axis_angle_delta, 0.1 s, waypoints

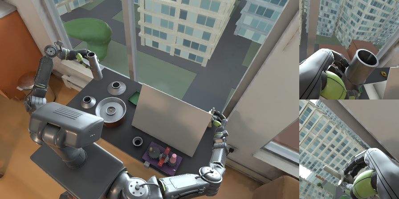R 695 -304 124, 46 88 -8, 89 -46 -2, 10, tips 15 32 124, 24 60 125, 6 54 125, -10 40 62, -21 40 56. L 474 386 336, 5 -84 -54, -100 -6 0, 43, tips 15 -18 124, 20 -76 125, 4 -75 125, -13 -69 121, -28 -71 109. Base. Camera -33 -321 1111, 50 32 -81, 55 -84 1

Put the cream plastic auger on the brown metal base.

right position: 0.1 -0.2 4.7; rotation: -0.80 -0.47 -0.37 0.7; gripper: 0.0; thumb: 0.1 0.6 -0.1; index: 0.0 -0.4 0.0; middle: 0.0 -0.3 -0.1; ring: 0.0 0.1 -0.2; little: 0.0 0.1 -0.3
left position: 0.1 0.1 0.0; gripper: 2.9; thumb: 0.1 -1.4 -0.2; index: 0.1 0.8 -0.1; middle: 0.0 0.5 -0.1; ring: 0.0 0.1 0.0; little: 0.0 0.0 0.0
base: 0.1 0.0 0.1
